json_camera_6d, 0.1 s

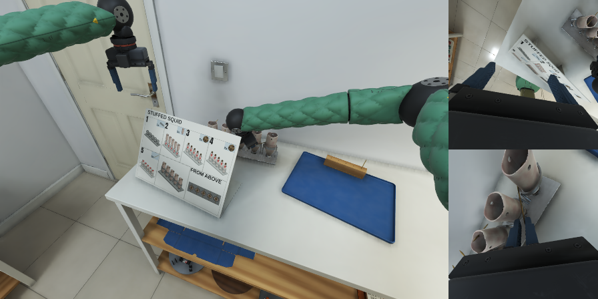R 124 -26 891, 36 38 85, 39 77 -50, 10. L -298 -212 672, 0 77 63, 100 0 0, 110. Base. Camera 636, 0 -77 -63
{"right": {"position": [0.124, -0.026, 0.891], "rotation": [0.849, -0.512, -0.131, 0.388, 0.771, -0.504], "gripper": 0.010}, "left": {"position": [-0.298, -0.212, 0.672], "rotation": [0.001, -0.633, 0.774, 1.000, 0.002, 0.001], "gripper": 0.110}, "base": [0.000, 0.000, 0.000]}

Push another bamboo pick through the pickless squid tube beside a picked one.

{"right": {"position": [0.124, -0.020, 0.896], "rotation": [0.849, -0.512, -0.131, 0.388, 0.772, -0.503], "gripper": 0.010}, "left": {"position": [-0.297, -0.212, 0.672], "rotation": [0.001, -0.633, 0.774, 1.000, 0.002, 0.001], "gripper": 0.110}, "base": [0.000, 0.000, 0.000]}
